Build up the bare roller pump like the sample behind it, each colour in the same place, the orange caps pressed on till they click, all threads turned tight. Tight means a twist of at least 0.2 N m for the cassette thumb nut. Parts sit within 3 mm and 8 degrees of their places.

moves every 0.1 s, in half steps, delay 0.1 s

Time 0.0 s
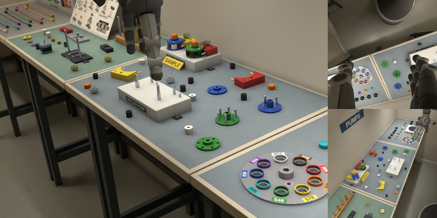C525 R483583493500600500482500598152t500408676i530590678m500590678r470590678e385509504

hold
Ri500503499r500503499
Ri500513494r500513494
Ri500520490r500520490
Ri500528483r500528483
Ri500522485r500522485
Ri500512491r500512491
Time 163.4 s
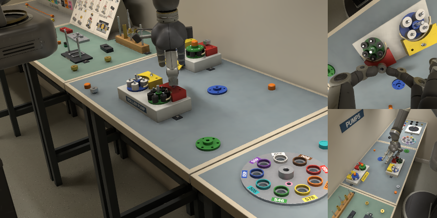C525 R494628564500600499499501600018t500477658i530620660m500519660r470621660e461468545

Ri500492506r500492506
Rt500506497i500492506m500491496r500492506
Rt500507497i500492505m500490495r500492505
Ri500492505m500489495r500492505
Ri500493504m500488495r500493504
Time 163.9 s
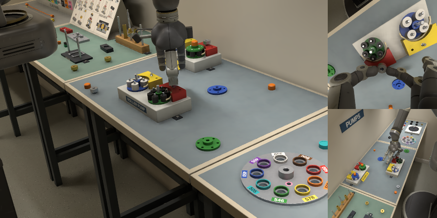C525 R494628564500600499499501600018t500477658i530608669m500519660r470609669e461468545

R500502500500524500500i500492505r500492505
R500502500500556500500t500507496i500493504r500492504e491500521
R501502498500586500500
R501502498500606500500
R501502498501614498500i500498501r500496502
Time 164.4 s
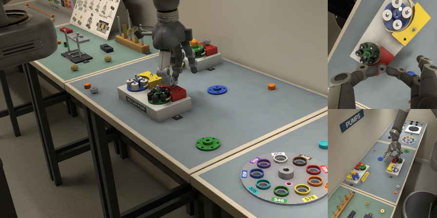C525 R494628564499600500546501589018t500477658i530599675m500519660r470598675e459468549

R501502498500616500500
R500502497500616500500
R500502497498616499500e478508547
R500502497500616500500
R500502497500616500500
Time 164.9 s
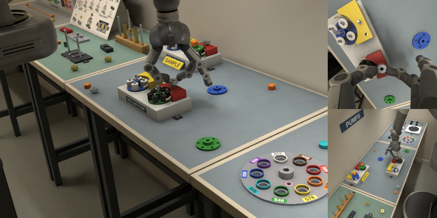C525 R494628564500600500600500499018t500477658i530598675m500519660r470595676e454469559

R500502497500616500500
R500502497498616499500
R498502499497614500500
R497502498500614500500e469524557
R498502499500614500500
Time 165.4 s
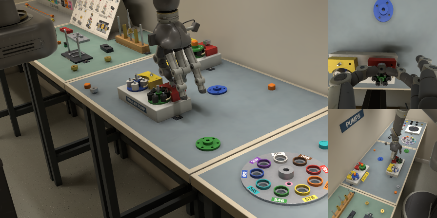C525 R494628564500600500543500410018t500477658i530598675m500518660r470595676e447472572

R498502499500616500500
R498502499498616499500
R498502499497614500500
R498502499499612502500
R498502499500610500500
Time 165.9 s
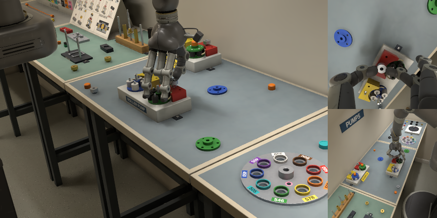C525 R494628564500600500439500421018t500477658i530598675m500518660r470595676e438480586

R500502500500598500500
R500502500500582500500i500499500m500490495
R500502500500552500500t500503499m500495498
R500502500499520502500t500499500i500501500m500501500
Rt500498500i500501500m500502500
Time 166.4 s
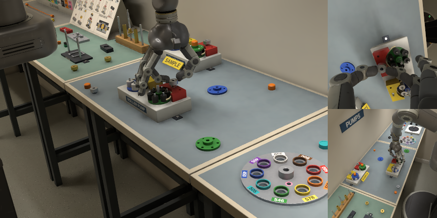C525 R493628564500600500402500482018t500477658i530597676m500518660r470595676e432488595

Rt500496500m500503500
Rt500496500m500504500
Rt500498500i500501499m500504500r500502499
Ri500514492r500515492
Rt500501500i500516490r500522487
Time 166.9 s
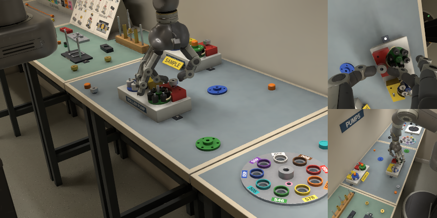C525 R493628564499600500402499482026t500473658i530598675m500523660r470596676e432488595

R498500499500478500500i500516490r500522486
R500500497501446498500i500512491r500515489
R501500498501418498500i500511491r500509492
R501498498500400500500i500506495r500505495
R501498498500392500500r500504497
